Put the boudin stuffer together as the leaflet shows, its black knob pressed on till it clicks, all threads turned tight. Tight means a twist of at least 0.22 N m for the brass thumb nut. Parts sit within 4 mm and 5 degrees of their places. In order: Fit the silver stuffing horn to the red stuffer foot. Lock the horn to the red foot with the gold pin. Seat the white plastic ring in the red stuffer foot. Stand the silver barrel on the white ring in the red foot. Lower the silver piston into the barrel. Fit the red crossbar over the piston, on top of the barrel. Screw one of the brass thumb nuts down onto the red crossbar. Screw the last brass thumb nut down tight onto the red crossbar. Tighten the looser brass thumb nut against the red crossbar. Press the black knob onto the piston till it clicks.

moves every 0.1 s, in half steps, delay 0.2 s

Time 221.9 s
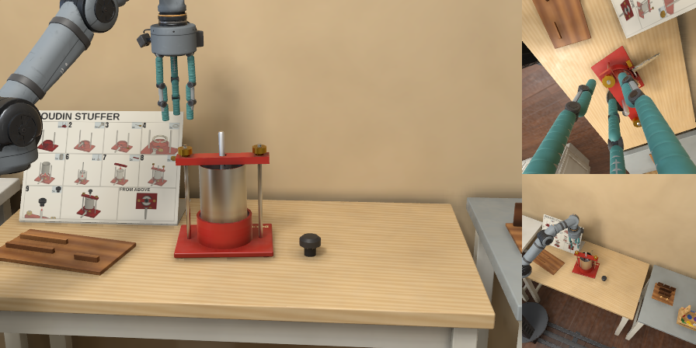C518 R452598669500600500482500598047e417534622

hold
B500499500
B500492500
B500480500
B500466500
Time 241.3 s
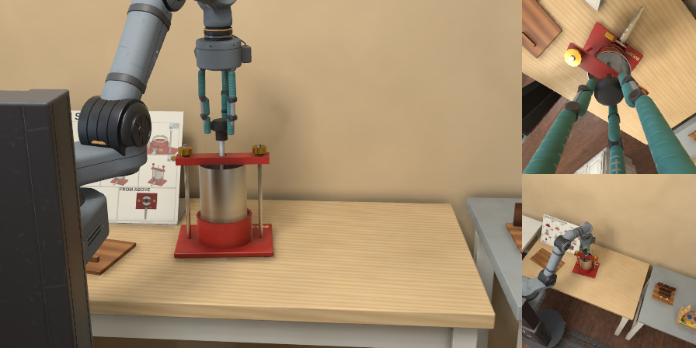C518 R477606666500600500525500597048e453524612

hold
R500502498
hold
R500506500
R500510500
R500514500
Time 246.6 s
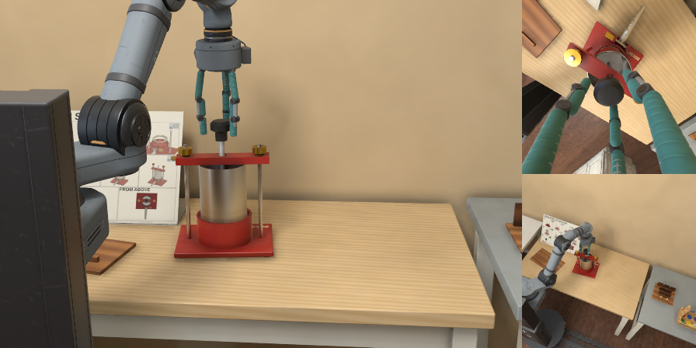C518 R477606666500600499525501597066e453524613

R499456496506500497500
R497442493511500492500
R489436486520500486500
R484440481529500480500
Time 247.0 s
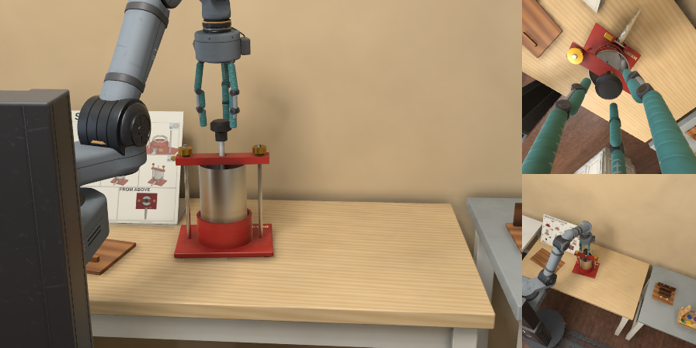C518 R477598665503600504525495597066e451520608

R483446477534500475500
R483454477536500475500
R488468482529500480500
R492480487518500488500
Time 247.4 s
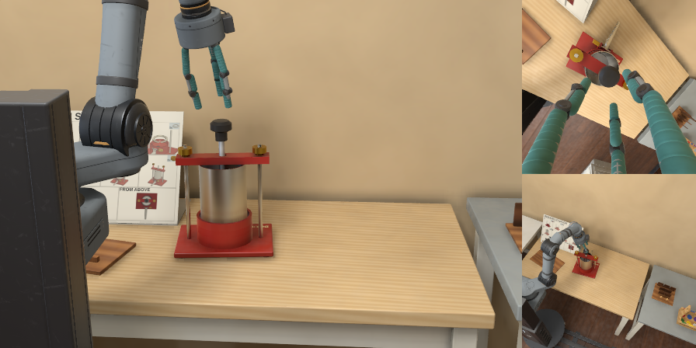C518 R473586661520594528522468592066e440510584

R497492496507498495500
R500498500
hold
hold
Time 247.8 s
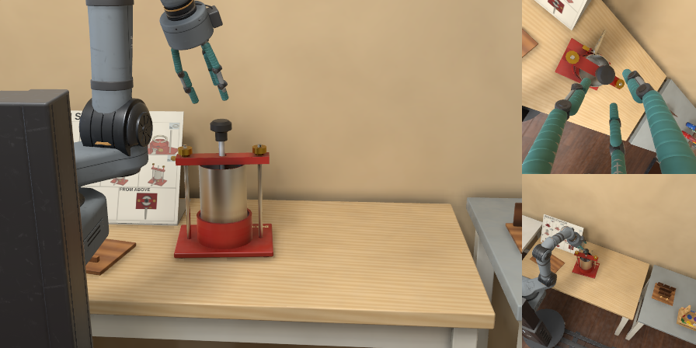C518 R472584659525590536519459589066e437509576

hold
hold
hold
hold
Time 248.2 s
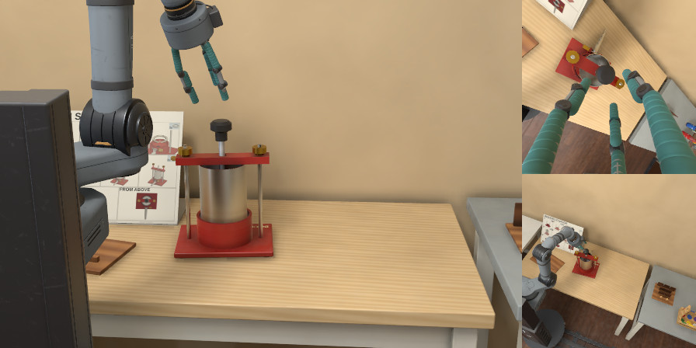C518 R472584659524590536520459589066e437509576

hold
hold
hold
hold
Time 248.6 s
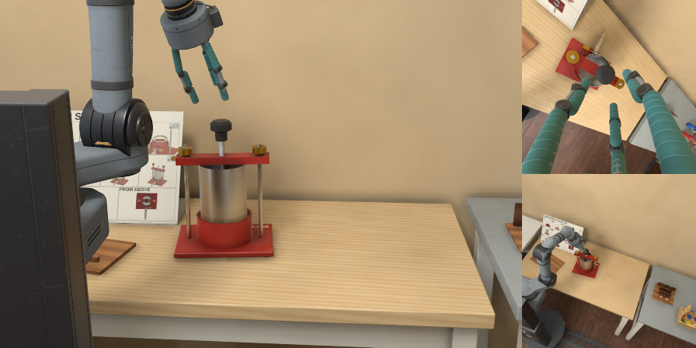C518 R472584659524590536520459589066e437509576

done
